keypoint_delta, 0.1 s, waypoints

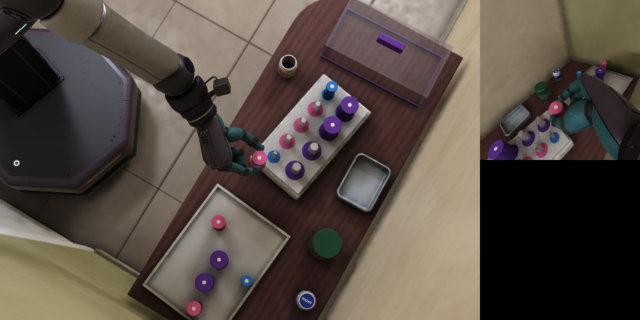R 38 1286 230, 76 64 -9, -11 0 -99, 13, tips 15 27 124, 15 65 125, 6 44 63, -10 42 57, -21 41 52. Base. Camera 1463, 0 98 17, 100 0 0

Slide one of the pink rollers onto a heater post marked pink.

R564504566498501490502501516t501514496i502486496m500500499r500500500l500501499 B500500500
